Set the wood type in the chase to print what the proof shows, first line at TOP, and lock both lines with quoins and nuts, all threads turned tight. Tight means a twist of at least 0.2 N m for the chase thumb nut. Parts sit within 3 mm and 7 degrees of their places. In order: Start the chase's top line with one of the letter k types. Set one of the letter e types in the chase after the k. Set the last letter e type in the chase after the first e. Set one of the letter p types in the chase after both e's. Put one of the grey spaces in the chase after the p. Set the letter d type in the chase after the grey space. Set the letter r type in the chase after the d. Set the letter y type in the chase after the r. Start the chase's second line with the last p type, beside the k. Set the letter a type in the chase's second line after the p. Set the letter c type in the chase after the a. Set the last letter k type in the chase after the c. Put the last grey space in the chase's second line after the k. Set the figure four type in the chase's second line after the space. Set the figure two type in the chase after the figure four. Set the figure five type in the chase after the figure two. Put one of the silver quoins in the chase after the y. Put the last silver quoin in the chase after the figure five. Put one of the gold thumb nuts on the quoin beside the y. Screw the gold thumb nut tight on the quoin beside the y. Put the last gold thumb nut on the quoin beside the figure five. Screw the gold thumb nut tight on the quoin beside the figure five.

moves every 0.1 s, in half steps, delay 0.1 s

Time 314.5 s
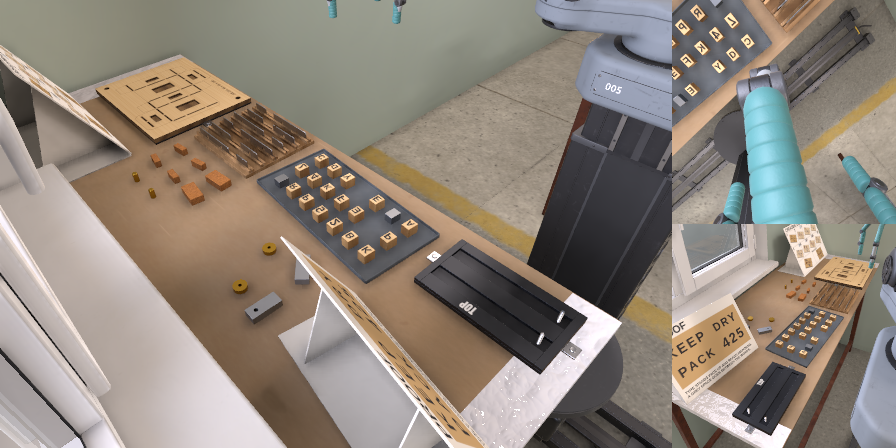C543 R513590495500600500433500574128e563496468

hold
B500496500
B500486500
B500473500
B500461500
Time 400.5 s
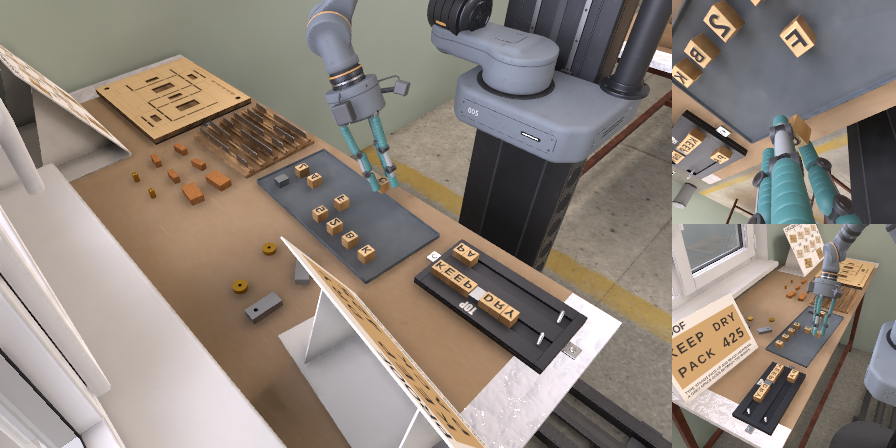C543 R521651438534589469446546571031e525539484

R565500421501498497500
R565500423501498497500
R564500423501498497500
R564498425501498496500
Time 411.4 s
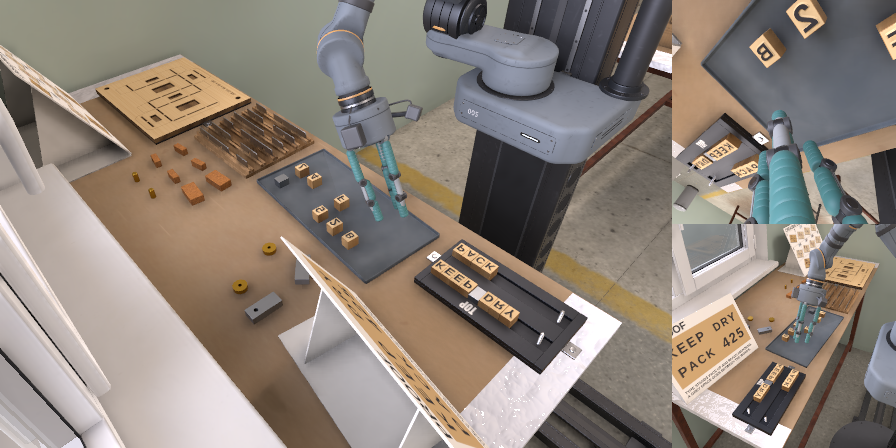C543 R519653423530588464443547567042e526541473

R417502558503504501500
R416502561
R416500561500502500500e459520539
R418500560500502500500e461526540
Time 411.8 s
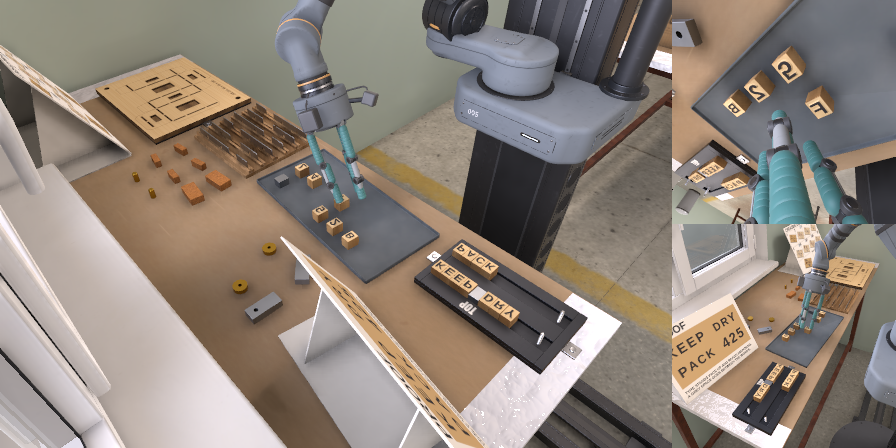C543 R501653436529589464444546568042e516543481

R418502560
R416502561501504502500
R417502558
R423502556500504500500
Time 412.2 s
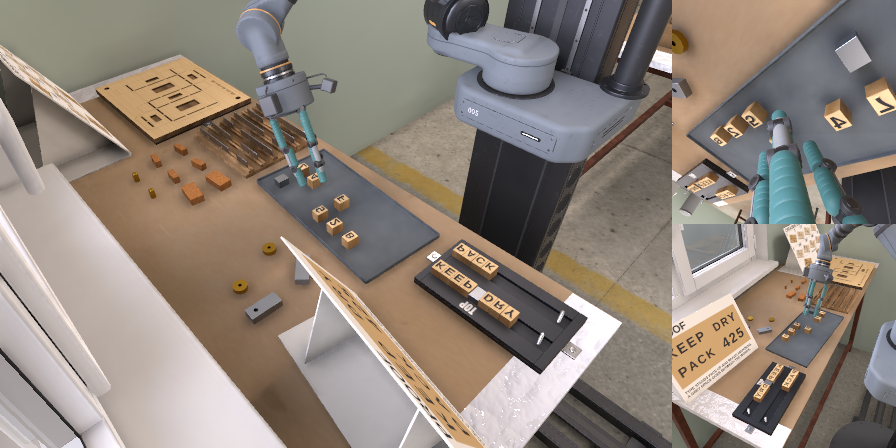C543 R482653449529588463445547569042e506549489

R429504551
R446512539
R466520523
R483514511
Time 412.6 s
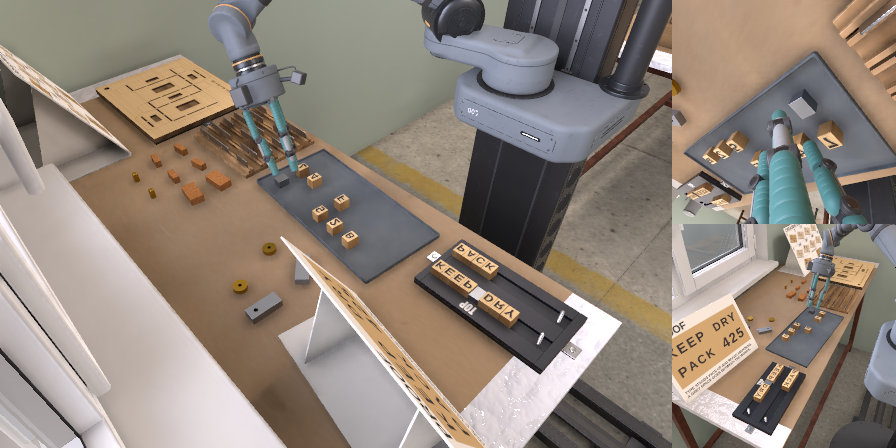C543 R468655460529588462447547570042e497556495

hold
R500500500
hold
R499502498
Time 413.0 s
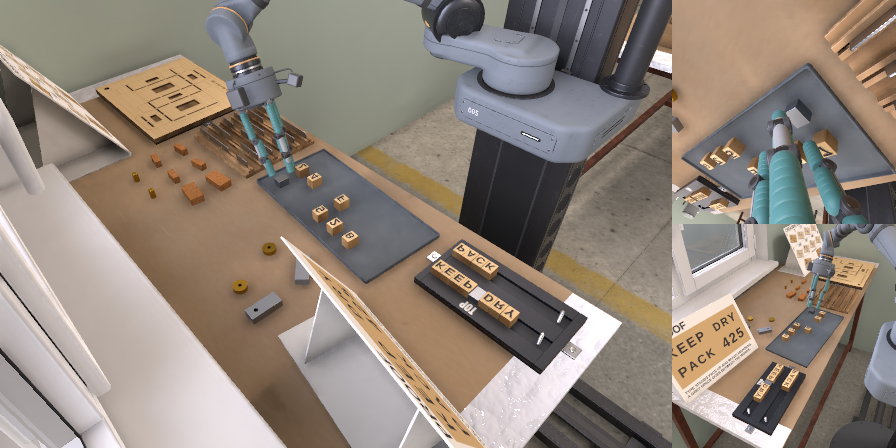C543 R467656460528588463446547570042e495558495

R497506497
R494512496499500498500
R496520495
R497524497
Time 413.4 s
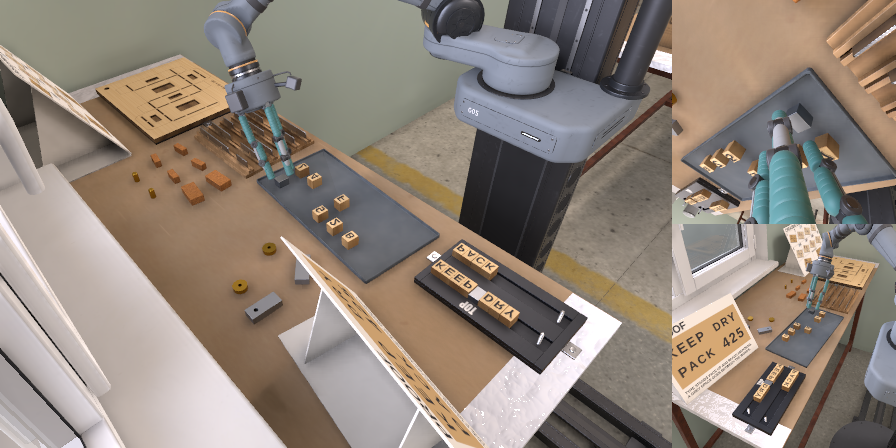C543 R466658460529588462447548570042e494560495

R500522500
R500516500
R500508500
hold
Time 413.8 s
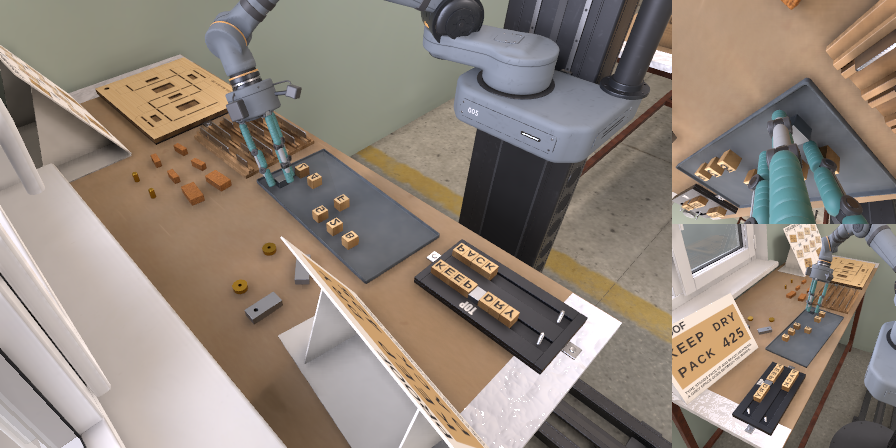C543 R466662460529588462447548570042e493563494

R500500500
R500500500500500500487
hold
hold
hold
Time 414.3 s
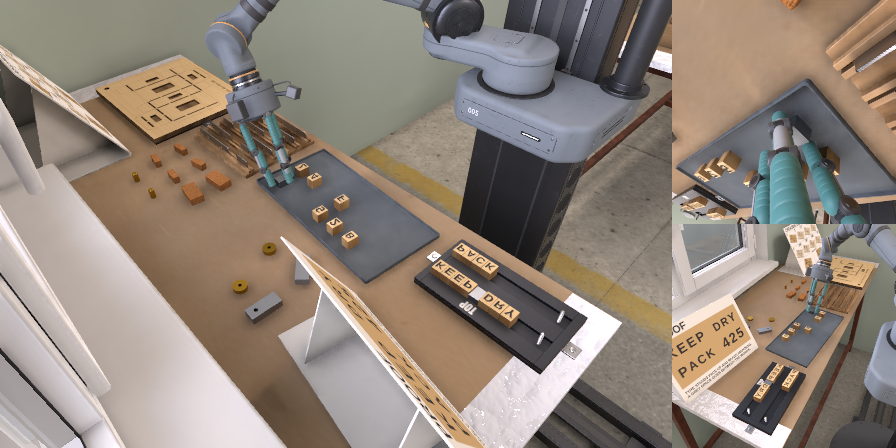C543 R466662460529588462447548570033e493563494

hold
hold
R502484499502500499495
R504456499
